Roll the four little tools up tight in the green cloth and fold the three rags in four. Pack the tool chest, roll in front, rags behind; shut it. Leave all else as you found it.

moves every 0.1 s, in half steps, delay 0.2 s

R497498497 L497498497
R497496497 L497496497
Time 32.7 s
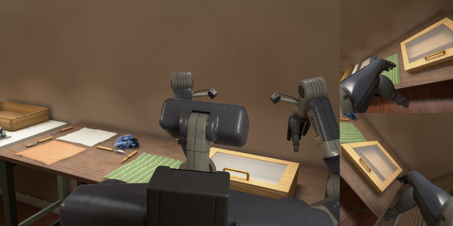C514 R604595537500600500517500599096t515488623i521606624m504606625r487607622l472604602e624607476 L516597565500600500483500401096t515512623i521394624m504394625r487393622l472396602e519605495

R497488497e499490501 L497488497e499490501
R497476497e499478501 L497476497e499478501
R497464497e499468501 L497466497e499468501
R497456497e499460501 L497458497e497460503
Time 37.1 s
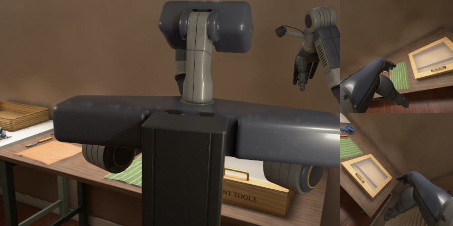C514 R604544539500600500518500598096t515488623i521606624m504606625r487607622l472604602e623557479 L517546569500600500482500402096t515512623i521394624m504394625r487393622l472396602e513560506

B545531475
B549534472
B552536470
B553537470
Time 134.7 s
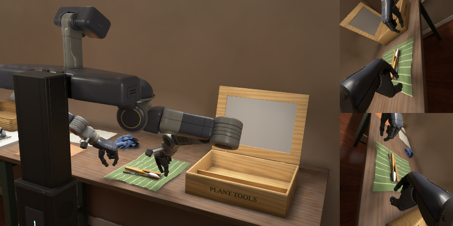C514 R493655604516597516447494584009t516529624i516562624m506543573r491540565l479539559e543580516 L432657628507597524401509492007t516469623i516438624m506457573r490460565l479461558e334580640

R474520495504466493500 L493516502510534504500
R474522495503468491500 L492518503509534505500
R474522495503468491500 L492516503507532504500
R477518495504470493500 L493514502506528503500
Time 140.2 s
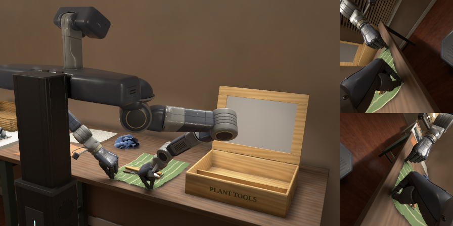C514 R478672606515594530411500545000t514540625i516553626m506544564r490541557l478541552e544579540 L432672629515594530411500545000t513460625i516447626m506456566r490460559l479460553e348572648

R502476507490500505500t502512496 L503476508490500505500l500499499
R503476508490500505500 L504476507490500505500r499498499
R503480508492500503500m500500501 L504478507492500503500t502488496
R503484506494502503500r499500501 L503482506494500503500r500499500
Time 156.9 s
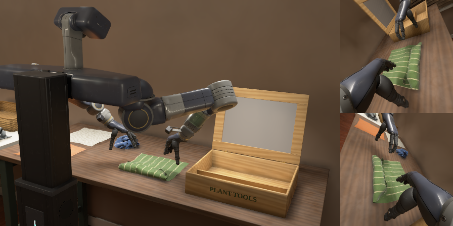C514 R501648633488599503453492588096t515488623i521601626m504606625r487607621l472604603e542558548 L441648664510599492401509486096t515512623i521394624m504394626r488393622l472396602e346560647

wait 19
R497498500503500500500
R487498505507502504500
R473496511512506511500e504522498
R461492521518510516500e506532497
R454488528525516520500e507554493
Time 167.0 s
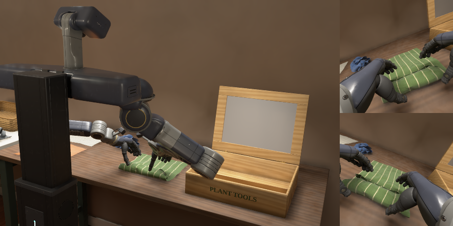C514 R483659638473592530545485588083t515500626i521597626m504599625r487595621l472596606e532614535 L456659652540592496455516412081t515501625i521404626m504407626r488406622l472405607e343614631

R499536501t500502500i500499500m500499500e490514502 L501534499t500496500i500501500m500501500
R500530500t500510501i500495500m500497500e489516498 L500530497t500490500i500505500m500503500
R499522499t500503500i501500500m500499500e491512497 L499524499t500501500i500500499m500500499
R499516499499500499500t500508500i500497500m500497500e494506500 L500516500m500499500
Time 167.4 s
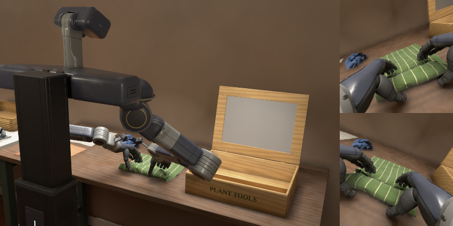C514 R482667639472592529545486588080t515499624i521593626m504593625r487594621l472595607e530617536 L457666652539592494455514412076t515498625i521407626m504407626r488407622l472406607e346617630

Rt500497500i500502500m500501500e497502500 L500508500i500498499
L499502499
R501500499
hold
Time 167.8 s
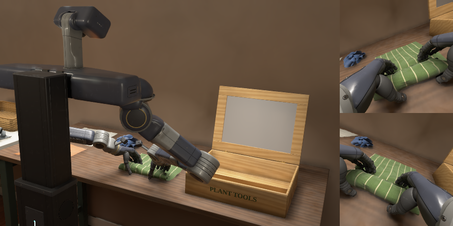C514 R482670639473592528545486588073t515504625i521591626m504592625r487593621l472595607e528618536 L457671652539592495455514412076t515498625i521407625m504407625r488407622l472406607e346619628

hold
R499498499
Rt500502500i500496500m500495500r500495500l500489502 Lt500498500i500507501m500505500r500504500l501510502
hold
R498498496m500495500r500495500l500491501 Lt500498499i500506500m500505499r500504500l500509501
Rt500502500i500496500m500495500r500495500l500494500 Lt500498500i500503500m500505500r500504500l500506500
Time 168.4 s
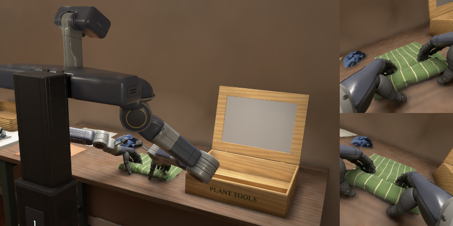C514 R482671639473592528545486588076t515501625i521591626m504592625r487592621l472592608e528618536 L457670652540592495455514412075t515498625i521408625m504408626r488407622l472408608e346619628

Ri500496500m500495500r500495500l500494500 Lt500497500i500504500m500505500r500504500l500505500
Rt500502500i500496500m500495500r500495500l500494500 Lt500495500i500505500m500505500r500504500l500505500
Ri500496500m500495500r500495500l500494500 Lt500496500m500505500r500504500l500505500
Rt500502500i500496500m500495500r500495500l500494500 Lt500496500i500505500m500505500r500505500l500505500
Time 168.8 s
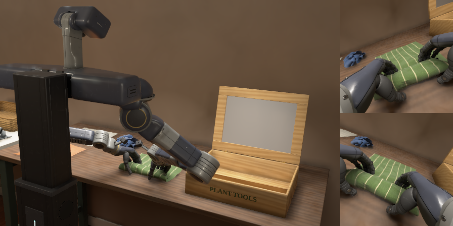C514 R482670639473592528545486588067t515504625i521586626m504585625r487585621l472580609e528618536 L457670652540592495455514412065t515496625i521415626m504415625r488413622l473419609e346619628

Rt500502500i500496500m500495500r500495500l500494500 Lt500496500i500505500m500505500r500505500l500505500
Ri500495500m500495500r500495500l500494500 Lt500496500i500505500m500505500r500505500l500505500
Rt500503500i500495500m500495500r500495500l500495500 Lt500496500i500506500m500505500r500505500l500505500
Ri500495500m500495500r500495500l500495500 Lt500495500i500506500m500505500r499505500l500505500
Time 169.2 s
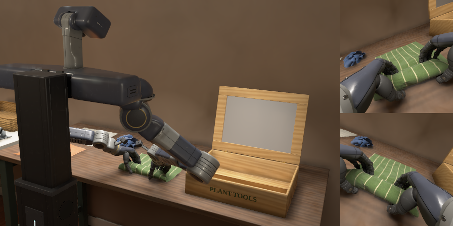C514 R482670639473592528545486588059t515506625i521581626m504579625r488580621l472573609e528618536 L457670652540592495455514412054t515490625i521422626m504421625r488419622l472425609e346619628

Rt500503500i500494500m500495500r500495500l500495500 Lt500495500i500506500m500505500r499505500l500505500
Rt500504500i500494500m500495500r500495500l500495500 Lt500495500i500506500m500505500r500506500l500505500
Rt500504500i500494500m500495500r500495500l500495500 Lt500494500i500506500m500505500r500506500l500505500
Rt500505500i500494500m500495500r500495500l501495500 L498500496i500506500m500505500r500506500l500505500
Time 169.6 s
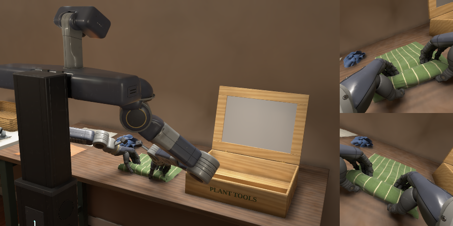C514 R482670639473592528545486588050t515509625i521575626m504572625r488574622l472566609e528618536 L457670652540592495455514412042t515485625i521429626m504428625r487425622l472431609e346619628

Rt500506500i500494500m500495500r500499500l501495500 Lt500493500i500506500m500505500r500506500l500505500
Rt500507500i500494500m500495500r500501500l500495500 Lt500493500i500507500m500506500r500506499l499505500
Rt500508500i500493500m500495500l500495500 L499504499t500497499i500507499m500506499r500507499l499505500
Rt501505499i500492499m500499499l500495500 Li500508499m500504499r500507499l499505500
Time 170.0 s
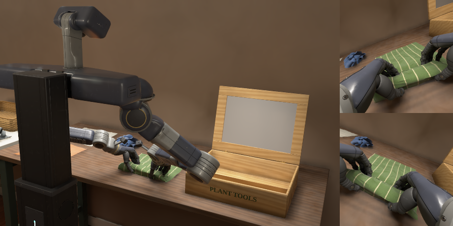C514 R482670639473592528545486588040t515513625i521568626m504568625r488569622l472561609e528618536 L457670652540592495455515412036t515484625i521435626m504430626r487430622l473435609e346619628

Rt501504499i500491499l500495500 Li500508499m500501499r500506499l499500500
Rt501509499i500494498m500497499r500499500l500504500 Lt500495500i500508499r501506500
Rt501514499i500493498m500496500 Lt500495500i500509499r501506500
Rt501517498i499492497m500495499 Lt500491500i499506498m500501500r501510499l500501500
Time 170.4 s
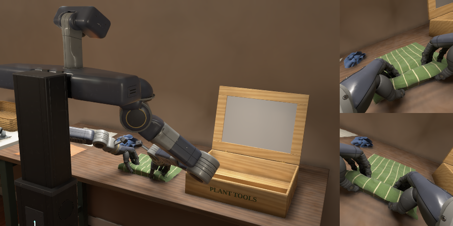C514 R482670639473592529545486588037t515514625i521565627m504566626r488571622l472554609e528618535 L457670652540592495455515412035t515487625i521439626m504434625r487435622l473440609e346618629

Rt501512499i499494498m500496499r500499500 Lt500485499i499508497m500503500r500509499l500501500
Rt501511499 Lt500480498i499511496m500504499r500505498
Rt501509499i500495499m500496499l500499500 Lt500482497m500504499r500505498l500501500
Rt501510499i500494499r500499500 L498506496i499510497m500503499
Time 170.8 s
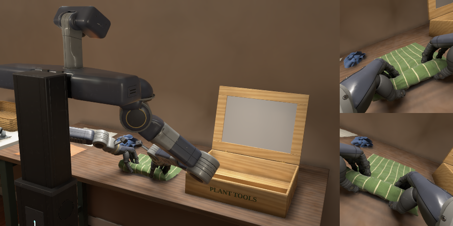C514 R482670639473592529545486588030t515519624i521562625m504565626r488570622l472559609e528618535 L457670652540592495455515412033t516487625i521442626m504435625r487439623l473439609e346618628

R499500499t500506499i500497500 L497508494t500491499i499507498m500502500r500502499
R497500497i500496499m500496499l500499500 Li499508498
Rt500508499m500495499r500499500l500499500
R498500496t500507499 L497508494t500491499i500509498m500501500r501501500
